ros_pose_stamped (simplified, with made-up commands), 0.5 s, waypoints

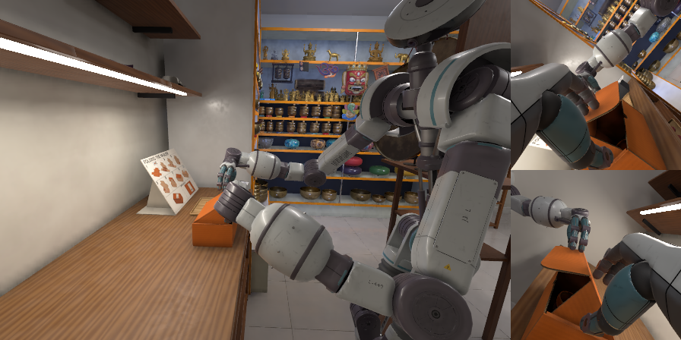R 673 -229 991, 9 60 -80, 6 80 60, 66, tips 21 18 155, 30 104 155, 6 104 155. L 623 -17 993, 32 -59 -74, 14 80 -58, 69, tips 22 -13 153, 30 -103 154, 6 -103 154. Base. Camera 528 796 1316, 1 -98 -22, -100 -2 3
right_pose: {position: {x: 0.6726, y: -0.2289, z: 0.9910}, orientation: {x: 0.040, y: 0.947, z: 0.316, w: 0.033}}
right_gripper: {position: 0.0658}
right_thumb: {thumb_x: 0.0207, thumb_y: 0.0178, thumb_z: 0.1546}
right_index: {index_x: 0.0296, index_y: 0.1041, index_z: 0.1546}
right_middle: {middle_x: 0.0061, middle_y: 0.1039, middle_z: 0.1546}
left_pose: {position: {x: 0.6228, y: -0.0172, z: 0.9934}, orientation: {x: 0.017, y: 0.932, z: -0.313, w: 0.180}}
left_gripper: {position: 0.0692}
left_thumb: {thumb_x: 0.0218, thumb_y: -0.0132, thumb_z: 0.1534}
left_index: {index_x: 0.0303, index_y: -0.1028, index_z: 0.1544}
left_middle: {middle_x: 0.0057, middle_y: -0.1029, middle_z: 0.1540}
base: {forward: 0.0000, left: 0.0000, turn_left: 0.000}

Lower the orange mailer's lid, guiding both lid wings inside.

right_pose: {position: {x: 0.7168, y: -0.2290, z: 1.0092}, orientation: {x: 0.077, y: 0.903, z: 0.420, w: -0.053}}
right_gripper: {position: 0.0654}
right_thumb: {thumb_x: 0.0202, thumb_y: 0.0177, thumb_z: 0.1546}
right_index: {index_x: 0.0291, index_y: 0.1035, index_z: 0.1548}
right_middle: {middle_x: 0.0062, middle_y: 0.1035, middle_z: 0.1546}
left_pose: {position: {x: 0.6473, y: -0.0178, z: 1.0455}, orientation: {x: -0.069, y: 0.910, z: -0.381, w: 0.148}}
left_gripper: {position: 0.0684}
left_thumb: {thumb_x: 0.0214, thumb_y: -0.0133, thumb_z: 0.1536}
left_index: {index_x: 0.0303, index_y: -0.1029, index_z: 0.1543}
left_middle: {middle_x: 0.0058, middle_y: -0.1021, middle_z: 0.1540}
